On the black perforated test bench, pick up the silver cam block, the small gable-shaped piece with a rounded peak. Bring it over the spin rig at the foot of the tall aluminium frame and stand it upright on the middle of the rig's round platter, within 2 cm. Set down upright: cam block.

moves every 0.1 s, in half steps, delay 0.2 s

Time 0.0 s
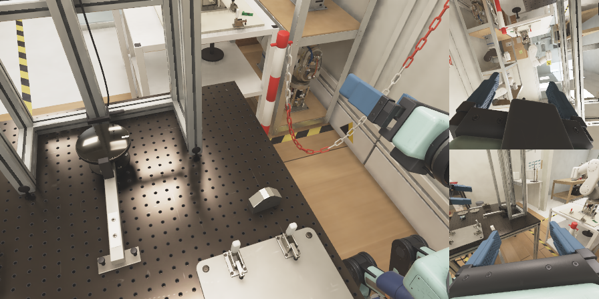C548 R645568390403517517515486598094e744545319 L555568337478523595408462487094e641535284

hold
Le501504479
Le502512448
Le501520420
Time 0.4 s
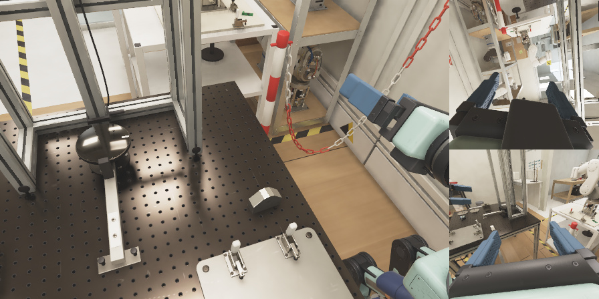C548 R645568390403517517515486598094e744545319 L555568337477523595408462487094e641535284

Le497526408
Le493528408
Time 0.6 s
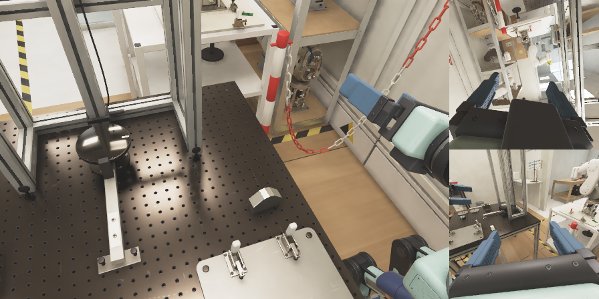C548 R645568390403517517515486598094e744545319 L555568338478523595408462488094e641536280

Le488532410
Le484536415
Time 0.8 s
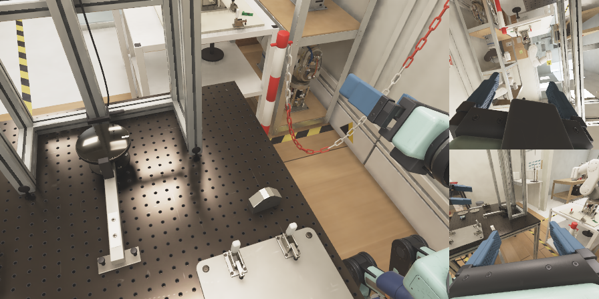C548 R645568390403517517515486598094e744545319 L555568337478523595408462487094e641538272

Le481540419
Le477540423
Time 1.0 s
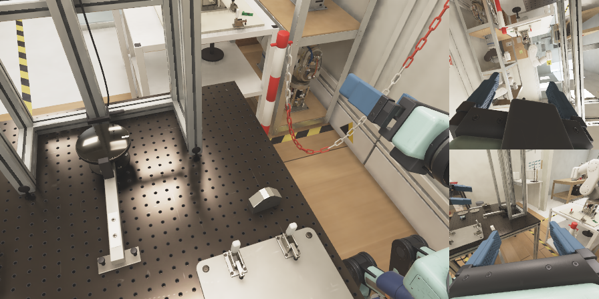C548 R645568390403517517515486598094e744545319 L555568338478523595408462488094e640541263

Le473542427
Le470542432
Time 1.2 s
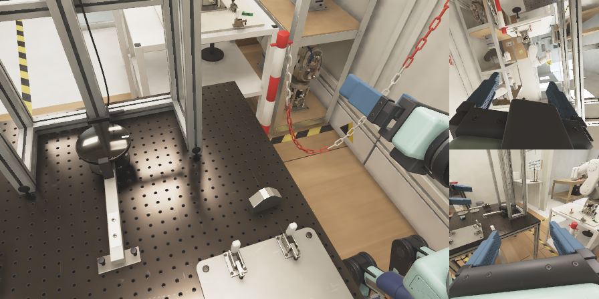C548 R645568390403517517515486598094e744545319 L555568337478523595408462487094e638545256

Le467542437
Le467542445
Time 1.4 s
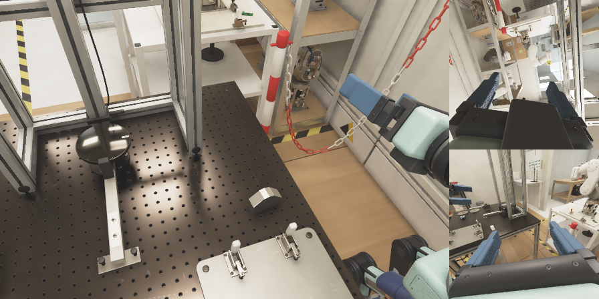C548 R645568390403517517515486598094e744545319 L555568337478523595408462487094e635549249

Le467542450
Le467540456
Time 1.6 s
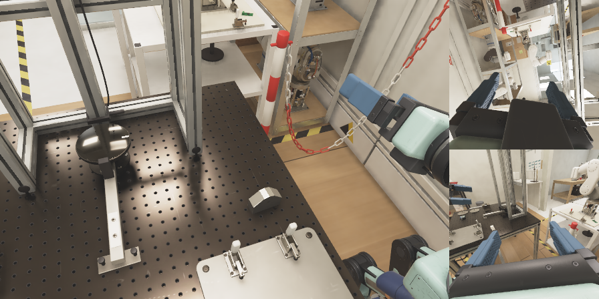C548 R645568390403517517515486598094e744545319 L555568337478523595408462487094e632553243

Le466538460
Le466538464
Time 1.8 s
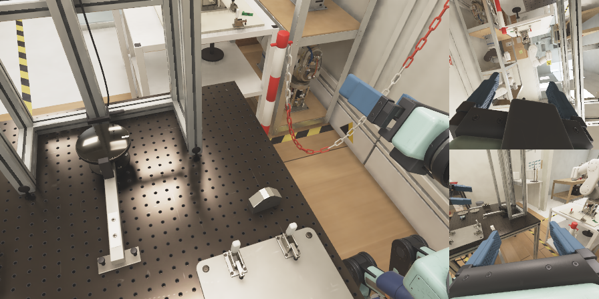C548 R645568390403517517515486598094e744545319 L555568337478523595408462487094e629557238

Le465538466
Le466536471
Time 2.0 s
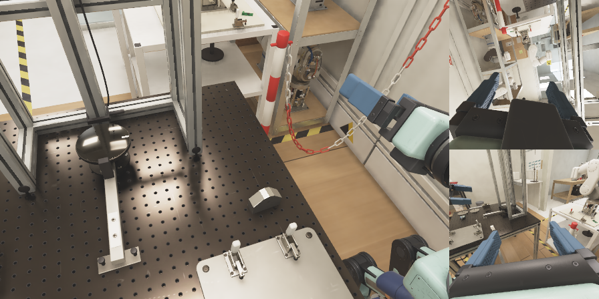C548 R645568390403517517515486598094e744545319 L555568337478523595408462487094e626560234

Le465536473
Le466534477
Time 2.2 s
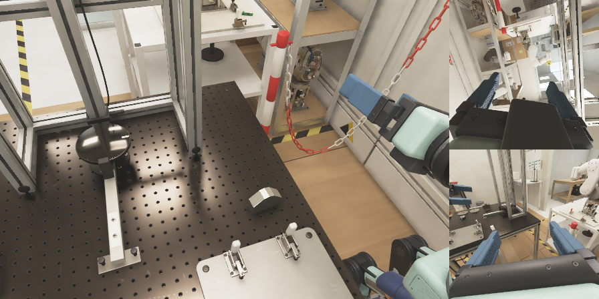C548 R645568390403517517515486598094e744545319 L555568337478523595408462487094e623564231

Le465534479
Le464534481
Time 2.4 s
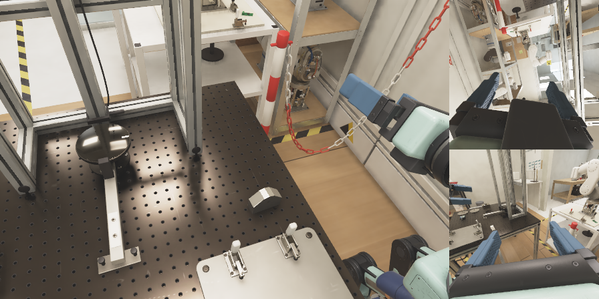C548 R645568390403517517515486598094e744545319 L555568337477523595408462487094e619567228

Le464534483
L499506502497498503464e472524490
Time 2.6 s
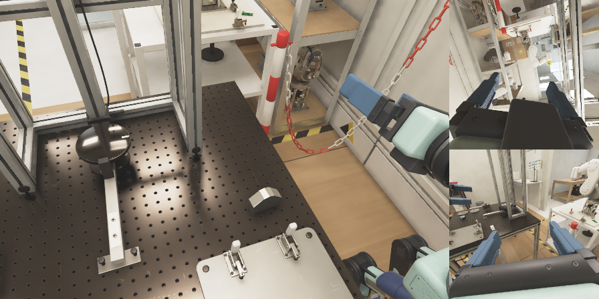C548 R645568390403517517515486598094e744545319 L555568337478523595408462487094e616570226

L492520505489494513500
L485538512477490523500
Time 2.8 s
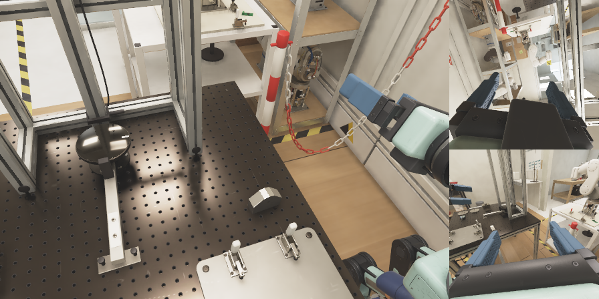C548 R645568390403517517515486598094e744545319 L555568337478523595408462487094e613574224

L479554518464488534500
L475566521453486542500
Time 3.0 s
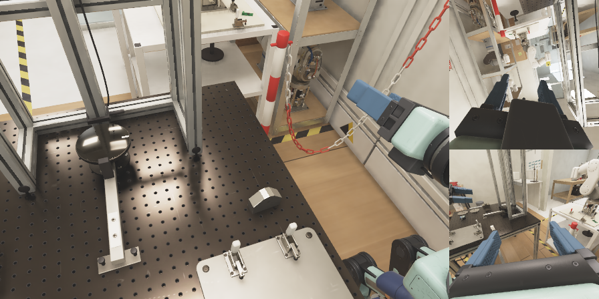C548 R645568390403517517515486598094e744545319 L555569338476524594409460487058e611575224

L472574520442486549500
L473578516432486552500
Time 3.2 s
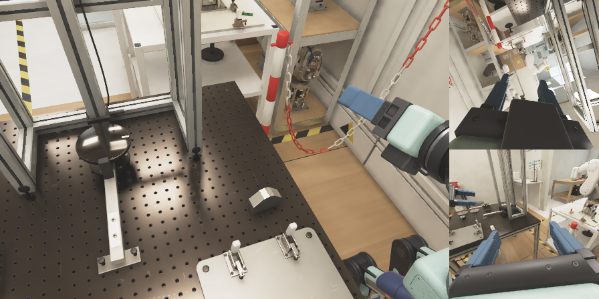C548 R645568390403517517515486598094e744545319 L552575340467533588416446489058e614569227

L474578514427488550500
L475576510424492547500
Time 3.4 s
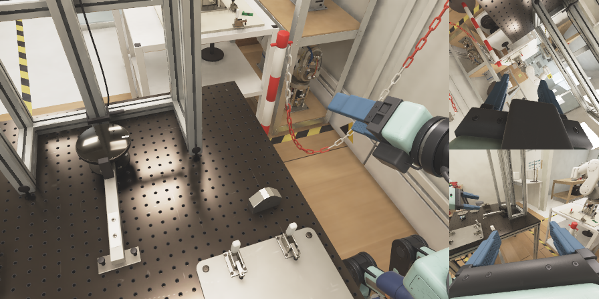C548 R645568390403517517515486598094e744545319 L550581341460541582424435495058e619560233

L476574508419494541500e560412670
L477572504418498534500e552432680
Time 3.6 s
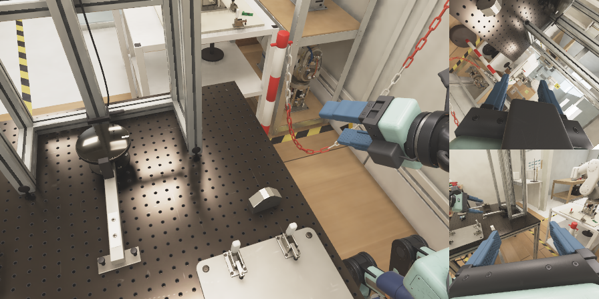C548 R645568390403517517515486598094e744545319 L547590343446553565439422513058e626549245

L481572506415500529500e543452688
L482572504413500522500e528472687
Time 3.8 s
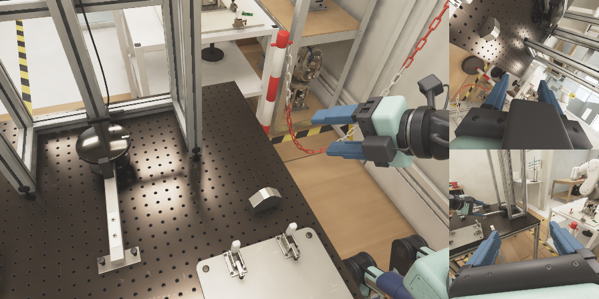C548 R645568390403517517515486598094e744545319 L545596344438561549449421533058e632540261

L484574503411502517500e501484668
L487574502411502510500e470492647
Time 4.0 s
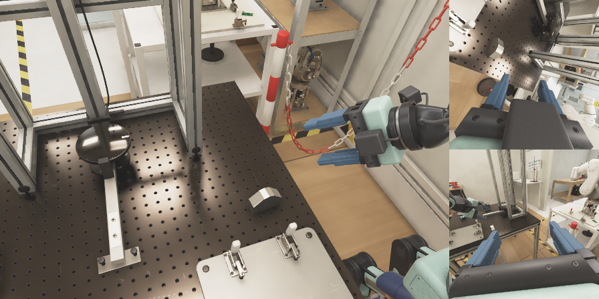C548 R645568390403517517515486598094e744545319 L543603344432566532456428554058e636535278

L489574502413504505500
L488572504417504500500
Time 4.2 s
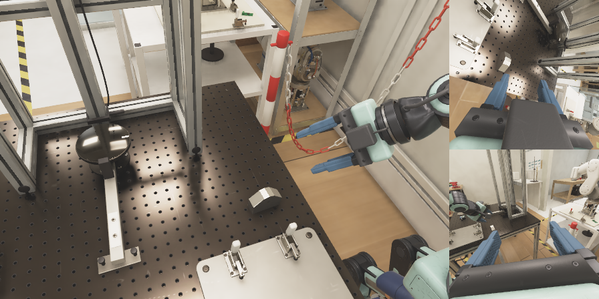C548 R645568390403517517515486598094e744545319 L542610344429569512459445572058e638534295

L488566504428504493500
L488558504443502492500
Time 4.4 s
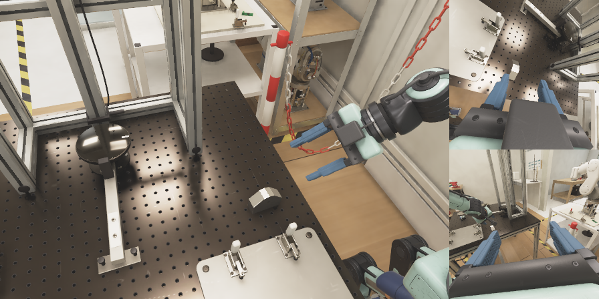C548 R645568390403517517515486598094e744545319 L541617344428569493460467585058e633533308

L487546502464502493500
L489534500482500496500
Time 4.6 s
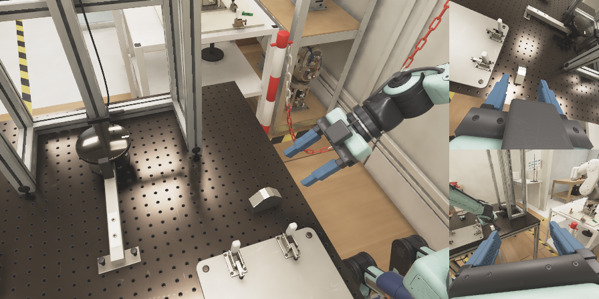C548 R645568390403517517515486598094e744545319 L540623345429567478460488591058e626534318

L494518500494500498500
hold
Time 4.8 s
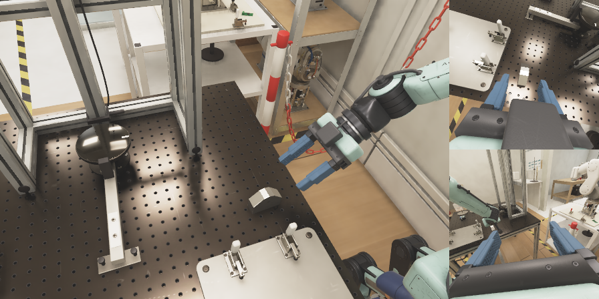C548 R645568390403517517515486598094e744545319 L538627345430566471460499592058e620536325

hold
hold
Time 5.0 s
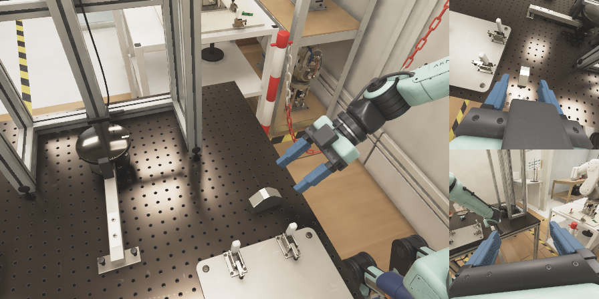C548 R645568390403517517515486598094e744545319 L538629345431566470460500592058e618537327

L491512497
L477526492
L464540487
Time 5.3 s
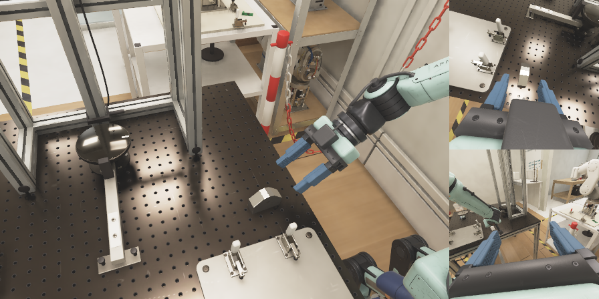C548 R645568390403517517515486598094e744545319 L538629345431566470460500592058e618537328

L459546485
L461546486
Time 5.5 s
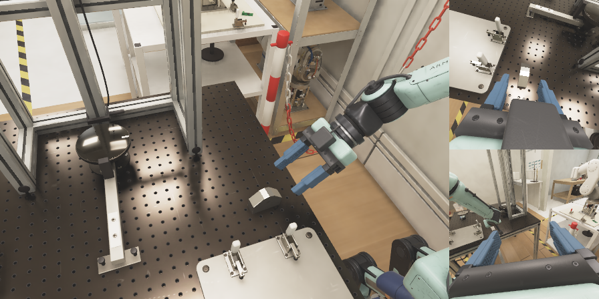C548 R645568390403517517515486598094e744545319 L536631344431566470460500592058e617538330

L464540487
L474528490
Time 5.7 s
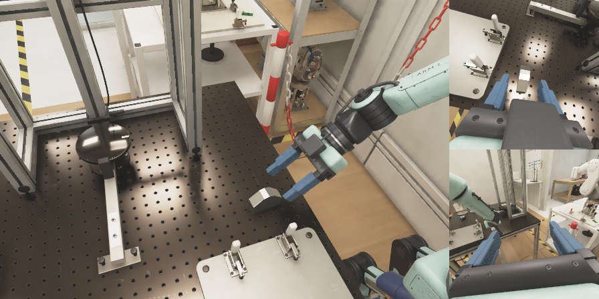C548 R645568390403517517515486598094e744545319 L532635343431566470460500592058e616540335

L481518493
L491510497
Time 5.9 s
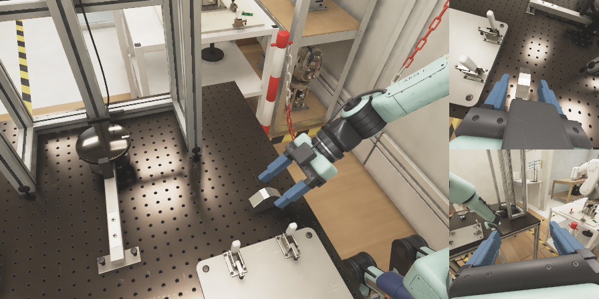C548 R645568390403517517515486598094e744545319 L529639342431566470460500592058e614543340

L496504499
hold
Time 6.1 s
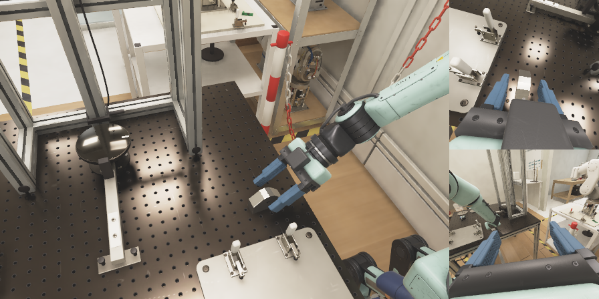C548 R645568390403517517515486598094e744545319 L527641341431566470460500592058e613545342

hold
L500500500500500500460
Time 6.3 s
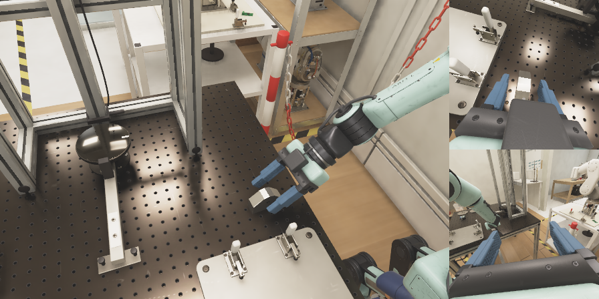C548 R645568390403517517515486598094e744545319 L526641341431566470460500592058e613546343

L500500500500500500460
L500500500500500500463
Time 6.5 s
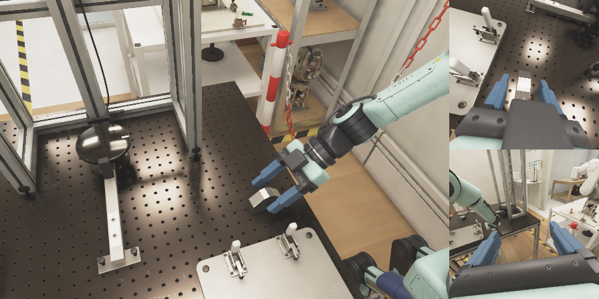C548 R645568390403517517515486598094e744545319 L526641341431566470460500592052e613546343

hold
L497492501
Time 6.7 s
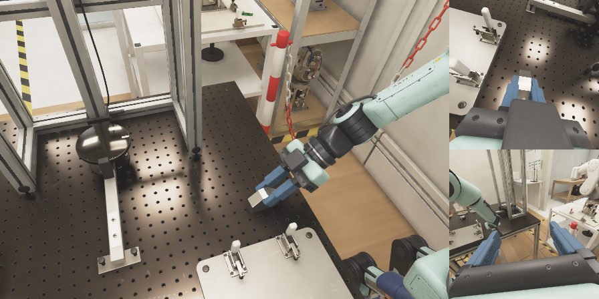C548 R645568390403517517515486598094e744545319 L526641341431566470460500592023e613546343

L493478502
L476462508501508498500e476472455
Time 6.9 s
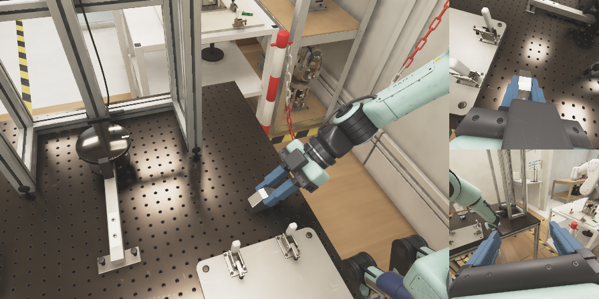C548 R645568390403517517515486598094e744545319 L526641341431566470460500592023e613546343

L453454517499522496500e465468443
L431454526500538494500e457472442
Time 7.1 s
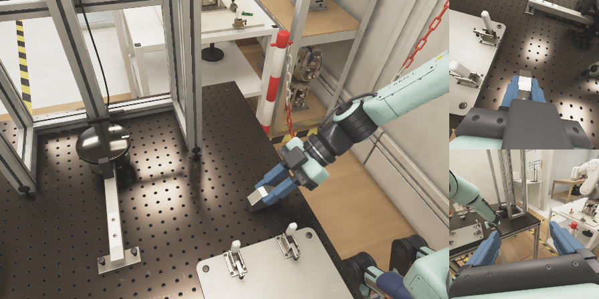C548 R645568390403517517515486598094e744545319 L526640341431566470461500592023e612544341

L416460533502552494500e455480448
L410466538503560497500e455490460
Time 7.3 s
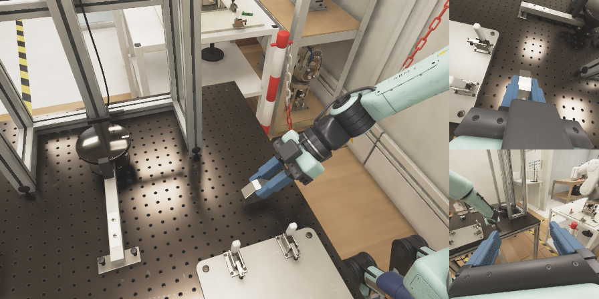C548 R645568390403517517515486598094e744545319 L521635343430567476468501595023e609541336

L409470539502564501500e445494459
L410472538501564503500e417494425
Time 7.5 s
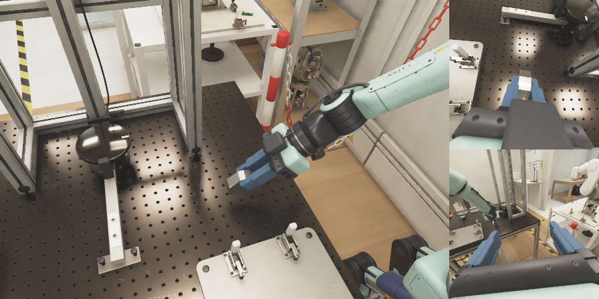C548 R645568390403517517515486598094e744545319 L512631346428569489485500599023e605539331

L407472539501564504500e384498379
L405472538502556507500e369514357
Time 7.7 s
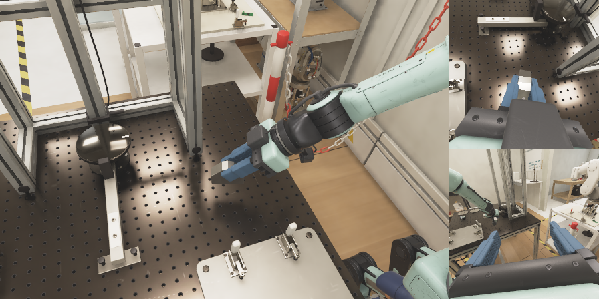C548 R645568390403517517515486598094e744545319 L504629350427569504506500600023e600538327

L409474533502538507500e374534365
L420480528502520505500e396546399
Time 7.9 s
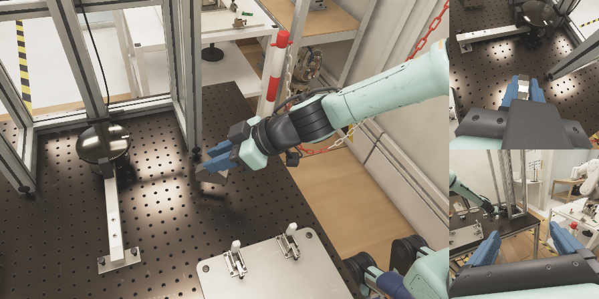C548 R645568390403517517515486598094e744545319 L496626353429568519526500597005e590538317

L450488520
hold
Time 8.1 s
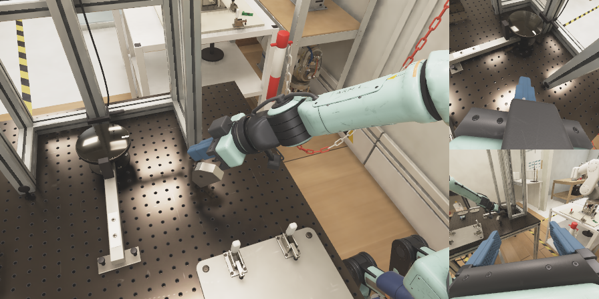C548 R645568390403517517515486598094e744545319 L487624356430566527536500593000e578540304

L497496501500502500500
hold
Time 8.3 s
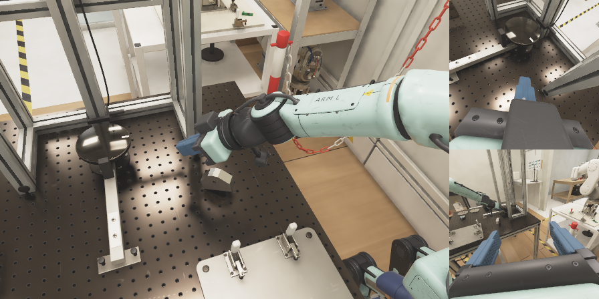C548 R645568390403517517515486598094e744545319 L483623357430566528538500593000e571544298

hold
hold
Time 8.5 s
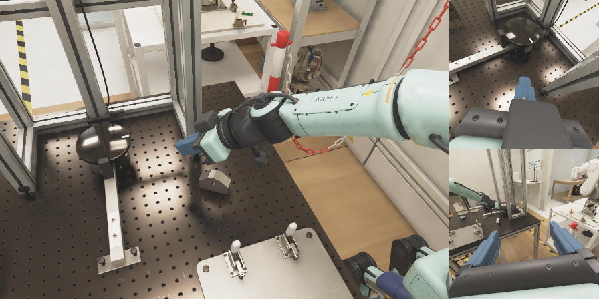C548 R645568390403517517515486598094e744545319 L483623357431566529538500592000e570545297

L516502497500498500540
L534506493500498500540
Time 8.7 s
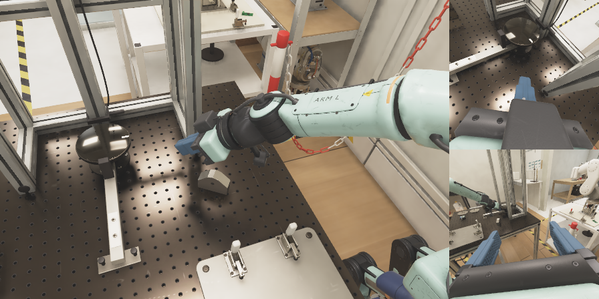C548 R645568390403517517515486598094e744545319 L483623357431566529538500592000e570545297

L557510491500496500540
L572516488500492500521e581466570
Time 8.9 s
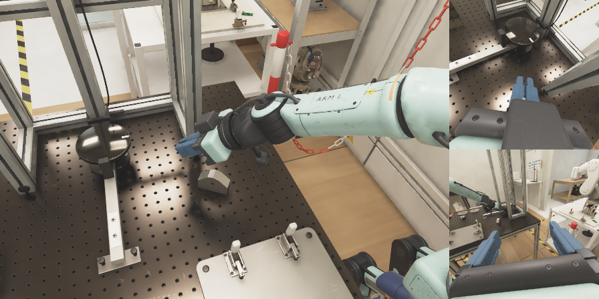C548 R645568390403517517515486598094e744545319 L484623357431566529538500593022e571544298

L589520483500490500500
L595520479500490500500
